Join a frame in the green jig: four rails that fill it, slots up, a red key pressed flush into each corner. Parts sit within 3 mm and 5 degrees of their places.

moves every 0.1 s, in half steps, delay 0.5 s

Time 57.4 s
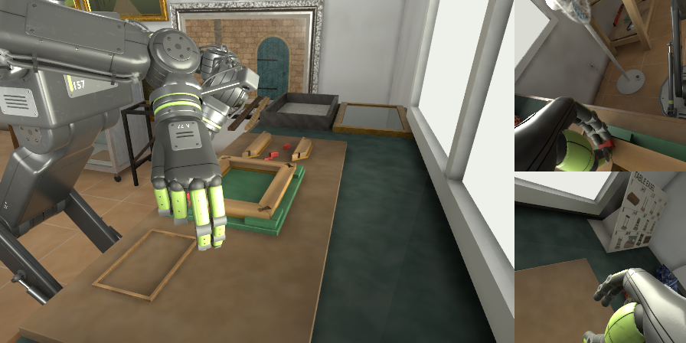C524 R483561335500600499529499404043t515517624i524576625m506576625r490541566l479539560e404493334 L463576392503600500589497546007t515465625i524443625m506442625r490457556l478458551e476525474

L499496503i500498500r500501504l500501503
L503492505499500503500i500501500r500500504
L510486508500500507500i500502500r500500502l500500502
L519490511i500502500r500500502
L523496514r500500502
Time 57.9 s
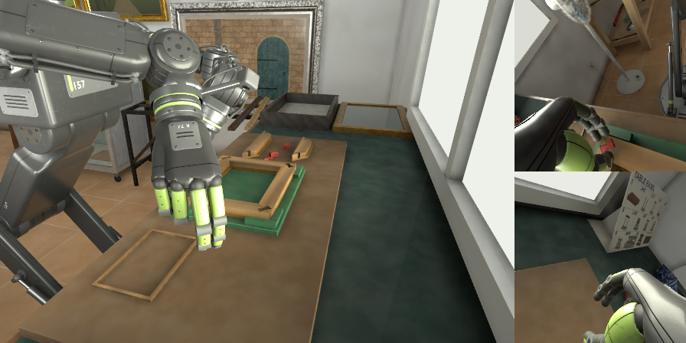C524 R483561335500600499529499404043t515517624i524576625m506576625r490541566l479539560e404493334 L463576392504600500589497546020t514471625i523434625m506436625r490458560l478460555e476525474

L515504512r500500502l501500502
L503510505r500501501
L498514501r500501501
L498516501
L499522503
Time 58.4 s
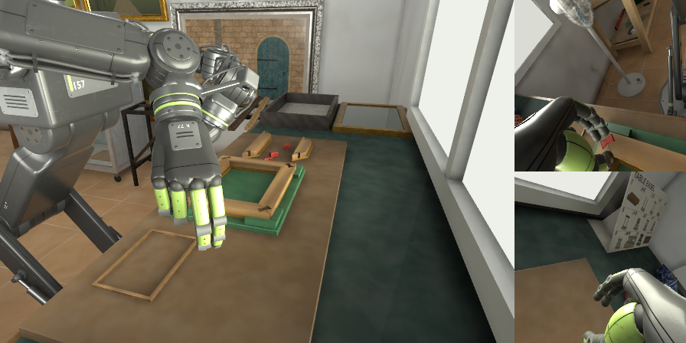C524 R483561335500600499529499404043t515517624i524576625m506576625r490541566l479539560e404493334 L467575394500600500589500546019t515470625i523436625m506436625r490459565l478460558e476525475

L502528503m500499501
L502528503i501497502
Li501495503m500497502
Li501494503m500496503
Li501493503m500495503
